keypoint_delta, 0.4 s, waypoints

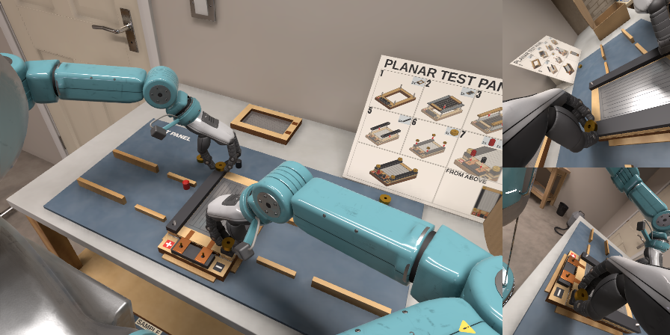R -42 546 398, 0 100 -1, -74 0 67, 18, tips 14 30 124, 24 62 125, 7 62 124. L -73 547 619, 0 100 0, -100 0 -2, 17, tips 16 -31 124, 24 -64 125, 6 -64 126. Base. Camera 614, 0 67 74, 100 0 0

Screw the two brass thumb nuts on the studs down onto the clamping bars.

R484500502489501510512501490t503515495i499493497m499495498 L486500503514500500484500499t501488496i499509498m499509496 B500500500
